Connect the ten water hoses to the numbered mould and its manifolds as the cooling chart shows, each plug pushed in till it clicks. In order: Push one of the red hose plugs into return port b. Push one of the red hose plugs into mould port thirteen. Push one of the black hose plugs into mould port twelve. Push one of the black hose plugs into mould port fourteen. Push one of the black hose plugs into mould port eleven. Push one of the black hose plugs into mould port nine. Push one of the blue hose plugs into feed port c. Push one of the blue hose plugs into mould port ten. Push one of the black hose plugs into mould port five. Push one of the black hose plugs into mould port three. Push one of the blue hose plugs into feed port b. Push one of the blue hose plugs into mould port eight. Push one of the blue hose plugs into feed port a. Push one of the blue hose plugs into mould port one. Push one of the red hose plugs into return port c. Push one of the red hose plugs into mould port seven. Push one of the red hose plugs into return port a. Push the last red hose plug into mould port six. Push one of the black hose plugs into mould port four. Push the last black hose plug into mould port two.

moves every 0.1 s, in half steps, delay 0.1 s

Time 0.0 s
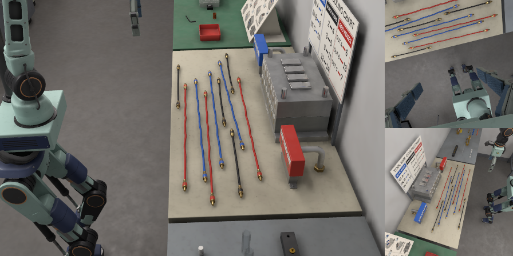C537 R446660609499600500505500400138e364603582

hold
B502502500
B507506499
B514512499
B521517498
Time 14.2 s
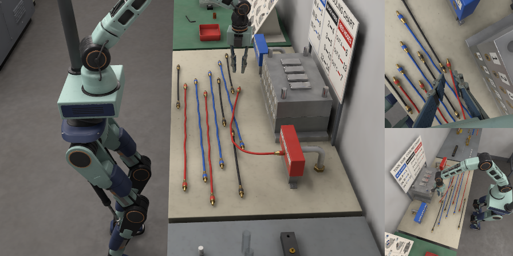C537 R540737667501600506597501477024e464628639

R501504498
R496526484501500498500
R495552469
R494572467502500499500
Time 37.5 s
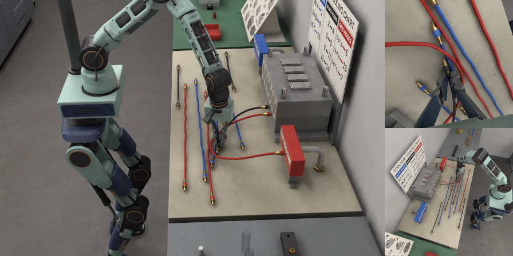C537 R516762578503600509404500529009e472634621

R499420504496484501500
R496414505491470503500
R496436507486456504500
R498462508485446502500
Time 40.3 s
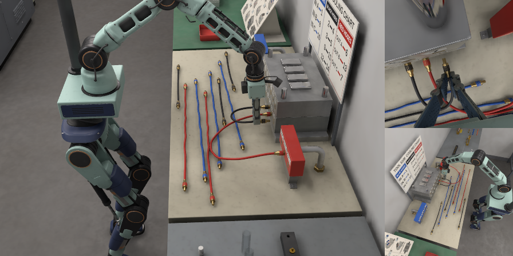C537 R553753597507600500500500400009e474638621

R517500499
R517500499
R519498500
R521498498499500498500
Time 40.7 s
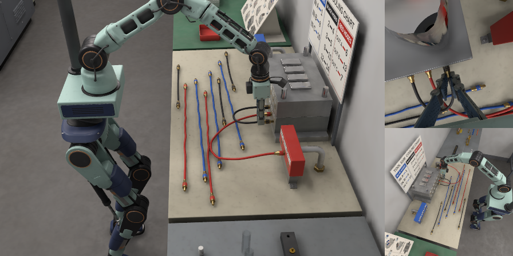C537 R556753597506600500501500400009e477642620

R527496500499500496500
R530496499500500494500
R536494499
R540494500
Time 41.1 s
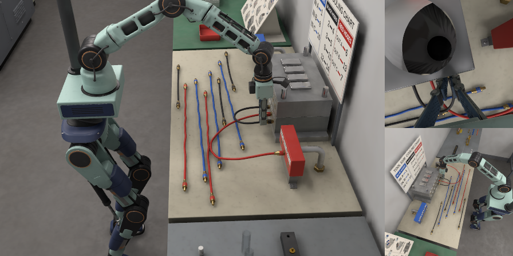C537 R559753597506600500501500400009e479646619

R534494500
R530496499
R513496500
R498498499500500494500
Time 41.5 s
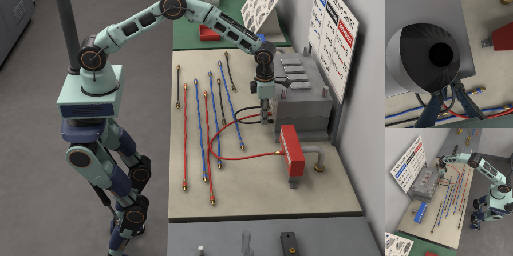C537 R559753597506600500501500400009e479645619

R494498500
hold
hold
R498498499498502499514
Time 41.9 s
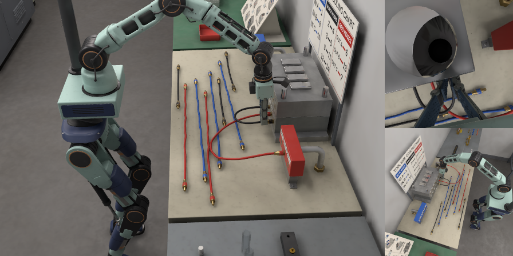C537 R559753597507600500501500400009e478644619

R500496500
R500496500500500500500
R500492500500502500500
R495466503500516500500
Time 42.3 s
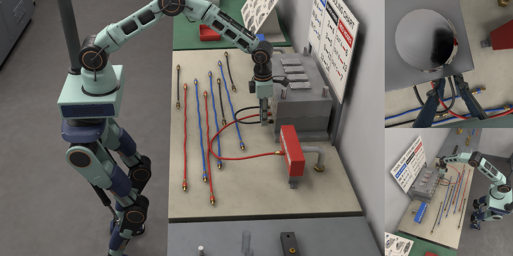C537 R559752597508600500500500400024e478643620

R487440509500530500500
R469444520500548500500
R456464528500562500500
R448480532500566500500e466464555
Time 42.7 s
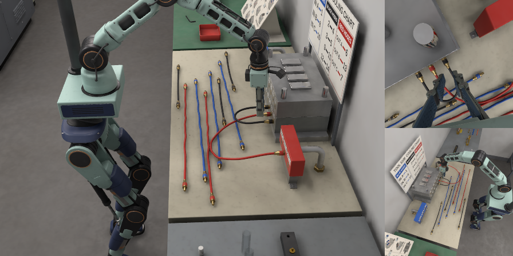C537 R552742600507600497466500406024e471634627

R446488534500566500500
R446492534502566501500
R446492534502568501500
R448494534500568500500
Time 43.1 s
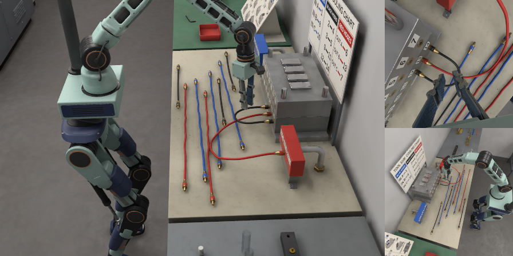C537 R542740607506600495428500430024e465629635

R447494536499568502500
R446492534501566502500
R448492532502562501500
R456494528500554500500
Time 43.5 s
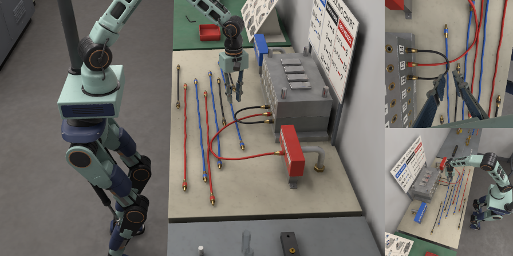C537 R528738615502600493402500480024e455623646

R466496521500540500500
R483500509501522502500
R495500503
hold
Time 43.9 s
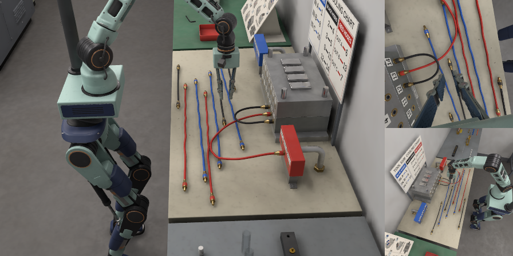C537 R523737617500600493400500500024e453622648

hold
R494528505
R491556510499498498500
R492576512
